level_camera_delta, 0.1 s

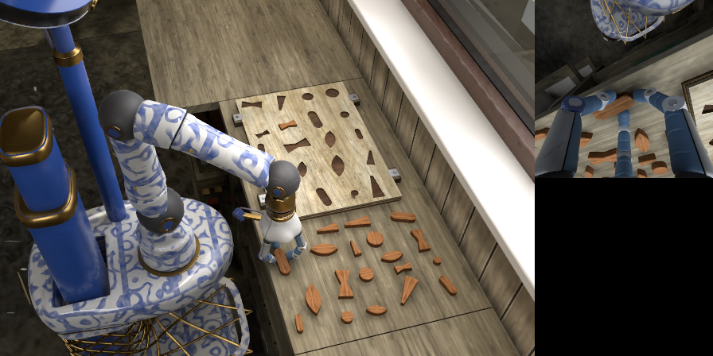R 23 1126 773, -1 100 0, 68 0 73, 29, tips 0 -22 147, 21 12 146, -19 12 147. Base. Camera 1943, 0 75 66, 100 0 0

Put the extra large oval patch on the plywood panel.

R500500500500500500495t500503500i500500500m503496500 B500500500
